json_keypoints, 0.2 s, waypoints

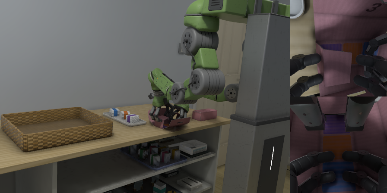R 463 -43 813, -2 57 -82, 100 6 1, 10, tips 18 -13 131, 18 13 131, -18 13 131, -18 -13 130. L 455 37 846, 3 -30 -95, 8 -95 30, 52, tips 18 33 132, 18 -35 133, -18 -33 132, -18 33 132. Base. Camera -723 1012 1242, 80 -57 -18, -57 -82 6
{"right": {"points": [466.3, -111.5, 910.7, 448.4, -43.5, 812.3, 478.6, -41.7, 812.7], "thumb": [18.4, -13.1, 130.6], "index": [18.4, 13.1, 130.5], "middle": [-18.4, 13.3, 130.5], "ring": [-18.4, -13.2, 130.4]}, "left": {"points": [451.7, 72.4, 960.1, 457.7, 2.7, 856.2, 452.2, 71.2, 834.9], "thumb": [18.4, 33.2, 132.5], "index": [18.4, -34.8, 132.8], "middle": [-18.4, -33.0, 131.9], "ring": [-18.4, 32.8, 131.7]}, "base": [0.0, 0.0, 0.000]}

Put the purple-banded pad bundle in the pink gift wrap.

{"right": {"points": [464.9, -112.7, 890.7, 445.3, -43.2, 793.7, 475.1, -41.1, 793.8], "thumb": [18.4, -13.1, 130.4], "index": [18.4, 12.9, 130.2], "middle": [-18.4, 27.2, 138.4], "ring": [-18.4, -21.2, 138.4]}, "left": {"points": [453.6, 81.0, 954.9, 458.2, 21.1, 845.2, 452.6, 89.7, 830.2], "thumb": [18.4, 33.3, 132.5], "index": [18.4, -32.8, 131.8], "middle": [-18.4, -32.7, 131.9], "ring": [-18.4, 32.6, 131.5]}, "base": [0.0, -0.1, 0.000]}
